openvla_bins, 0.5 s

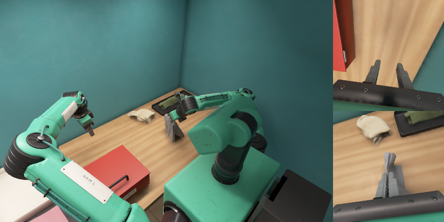R 31 47 1110, -38 36 85, 79 -35 50, 3. L -386 102 978, 6 72 69, -69 -47 55, 37. Base. Camera 841, 3 -79 -61

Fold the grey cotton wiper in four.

136 93 162 121 113 126 8 128 128 128 128 128 128 86 128 128 128
